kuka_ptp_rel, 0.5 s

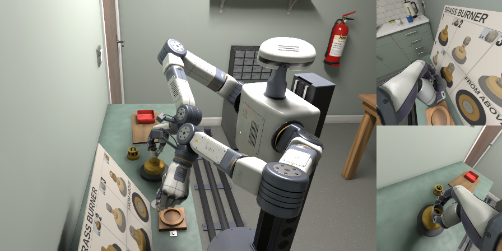R joints 122 19 -115 121 -96 97 -5, 479 -102 111, 34 10 -94, 30 -96 0, 28, tips 14 24 124, 24 65 126, 6 67 125, -10 43 56, -22 42 51. L joints 110 44 -103 121 63 -104 155, 541 218 138, 42 -12 -90, -27 -96 0, 3, tips 18 -33 106, 18 -58 108, 6 -45 63, -10 -43 56, -22 -42 51. Torso joints 616. Base. Camera 687 856 772, -29 -82 -49, -95 31 5

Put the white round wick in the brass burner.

R: PTP_REL {A1 -1.33, A2 -0.46, A3 -0.92, A4 0.11, A5 -1.35, A6 -0.55, A7 1.15}
R: GRIP(12.4)
L: GRIP(0.0)
